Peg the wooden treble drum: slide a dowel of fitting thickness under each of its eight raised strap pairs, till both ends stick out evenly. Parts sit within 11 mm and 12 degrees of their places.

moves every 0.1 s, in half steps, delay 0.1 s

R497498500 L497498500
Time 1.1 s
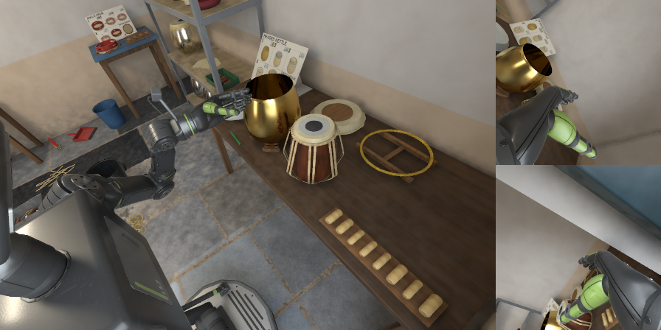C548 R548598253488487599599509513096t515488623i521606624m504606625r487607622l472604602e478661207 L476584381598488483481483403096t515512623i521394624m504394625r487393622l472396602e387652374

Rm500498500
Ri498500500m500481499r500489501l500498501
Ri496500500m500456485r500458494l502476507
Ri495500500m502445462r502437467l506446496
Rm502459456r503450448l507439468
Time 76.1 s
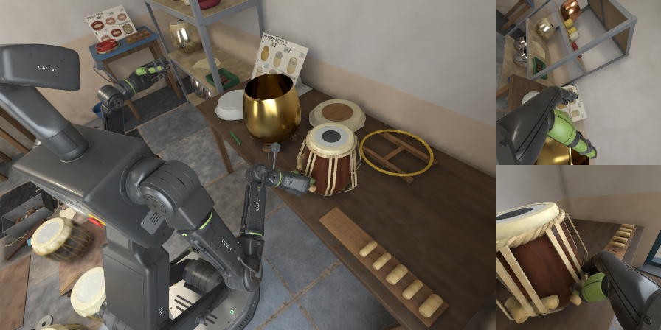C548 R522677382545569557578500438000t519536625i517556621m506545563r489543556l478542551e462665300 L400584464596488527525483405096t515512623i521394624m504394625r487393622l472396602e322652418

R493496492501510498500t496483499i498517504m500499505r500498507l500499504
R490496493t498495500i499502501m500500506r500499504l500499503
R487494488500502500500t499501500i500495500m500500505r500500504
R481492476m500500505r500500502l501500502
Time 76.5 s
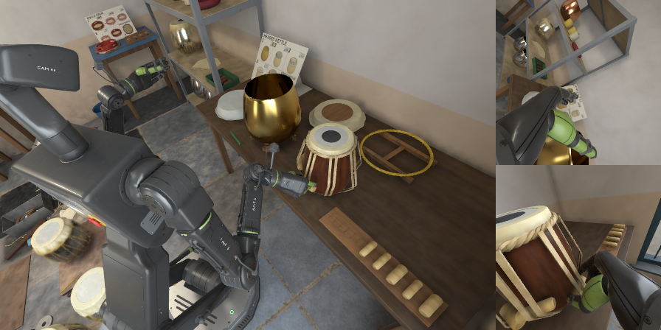C548 R521676380549568554574500433024t515519624i515574625m506544570r490541562l478539556e460666300 L400584464596488527525483405096t515512623i521394624m504394625r487393622l472396602e322652418

R480490460500502500500t500502500i500498500m500500502r500500502l501500502
R491492436500504500500m500500501r500500502e487482440
R508496416500506497500l500500502e490470423
R529500402500506497500r500499501e492458411
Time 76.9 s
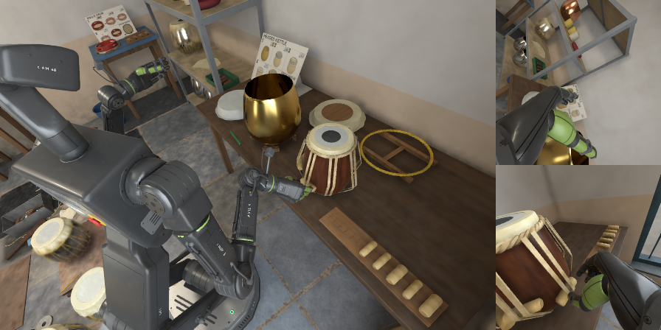C548 R518675370550568553573499431020t515522624i515571625m507543573r490541565l479539558e457662288 L399584464596488527525483405096t515512623i521394624m504394625r487393622l472396602e322652418

R546504392498508499500r500499501l500500502e490450410
R556504389498510499500e487448418
R558504389498510496500e485446426
R557504390498512496500e482450437
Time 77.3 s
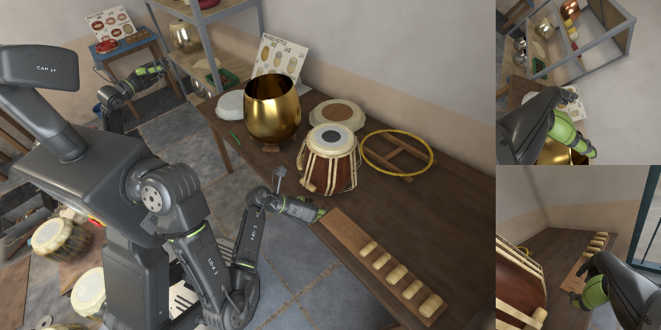C548 R528676347554568549569498427020t515522624i515571625m507543574r490540566l478539560e454651270 L400584463596488527525483405096t515512623i521394624m504394625r487393622l472396602e322652418

R557504390498512496500e481454448
R557506390497512498500e482456457
R557506390497512498500
R556504392498512496500e470484483
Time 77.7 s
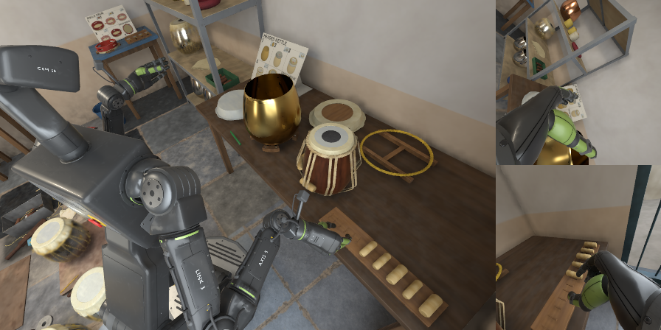C548 R541677323559568544563496422020t515522624i515571625m507543574r490540566l478539560e451641260 L399584463596488527525483405096t515512623i521394624m504394625r487393622l472396602e322652418

R555506396500510497500e465504496
R551512406498508499500e475510504
R547518420497508498500e496504502
R542526441
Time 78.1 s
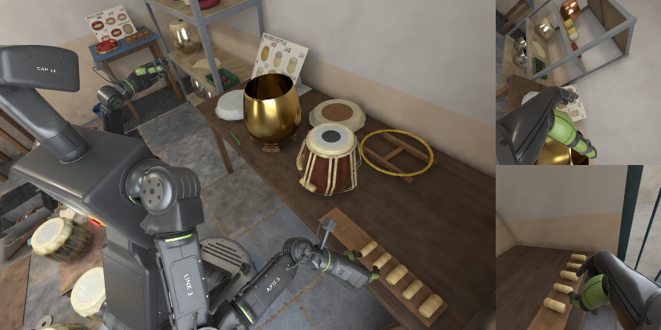C548 R553679302563567539557494418020t515522624i515571625m507543574r490540566l478539560e446642259 L399584463596488527525483405096t515512623i521394624m504394625r487393622l472396602e322652418

R536532459498504499500
R526532482
R515526496
R506514502500502500500
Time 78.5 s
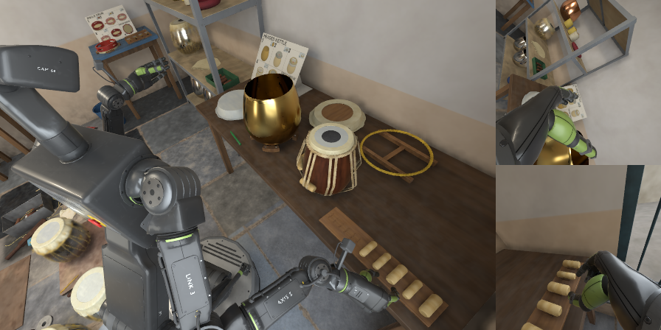C548 R560686294564567538555493417020t515522624i515571625m507543574r490540566l478539560e449644262 L400584463596488527525483405096t515512623i521394624m504394625r487393622l472396602e322652418

hold
hold
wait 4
R500500503
hold
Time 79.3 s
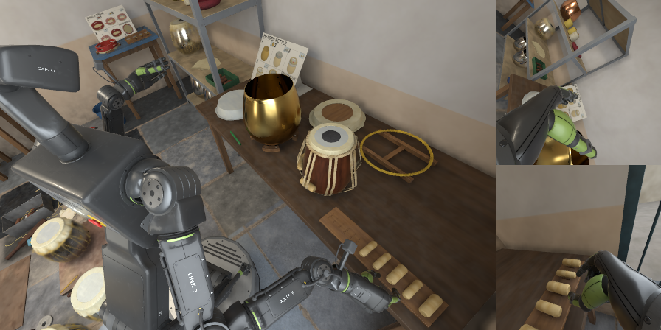C548 R561687294565567537555493417020t515522624i515571625m507543574r490540566l478539560e449645262 L400584463596488527525483405096t515512623i521394624m504394625r487393622l472396602e322652418

R500498503
hold
hold
R508506509t500502500i500498500
R519516514t501507499i501493499m500500499r500500498l501500498e522512517
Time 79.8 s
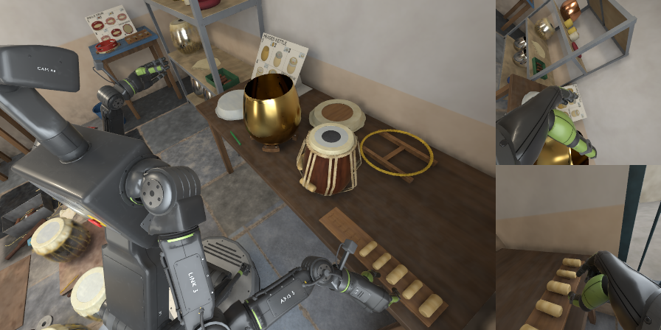C548 R561688294565567537555493417020t515522624i515571625m507543574r490540566l478539560e450645263 L400584463596488527525483405096t515512623i521394624m504394625r487393622l472396602e322652418

R526528519500502500500t500502500i500498500m500500501r500500499l501500500e526518525
R524534518t500499500i500502500r500500501e526522529
R521534516r500500501l500500501e520522527
R516528512e516518522
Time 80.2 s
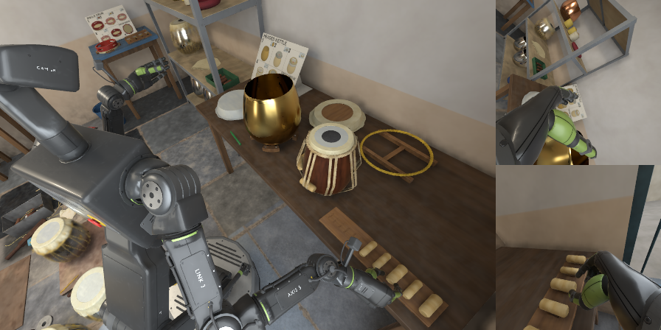C548 R567694298565567536554493416017t515524624i515570625m507543574r490540566l479539560e455650269 L400584463596488527525483405096t515512623i521394624m504394625r487393622l472396602e322652418

R511522508e514512518
R508514506
R504506505
R500500503
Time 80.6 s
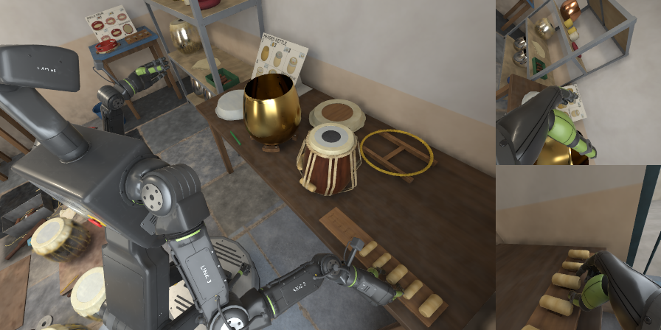C548 R569699300565566536554493416019t515523624i515571625m507543575r490540566l479539560e457651272 L400584463596488527525483405096t515512623i521394624m504394625r487393622l472396602e322652418

hold
hold
hold
Rt500504500i500496500
hold
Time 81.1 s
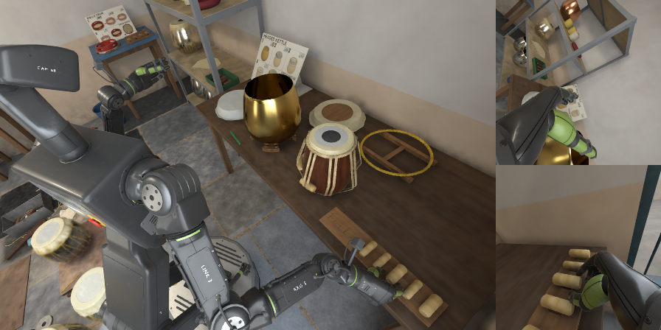C548 R569699300565567536554493416019t515523624i515571625m507543575r490540566l479539560e457651272 L400584463596488527525483405096t515512623i521394624m504394625r487393622l472396602e322652418

Rt500504500
Rt500503500i500502500
Rt500503500
hold
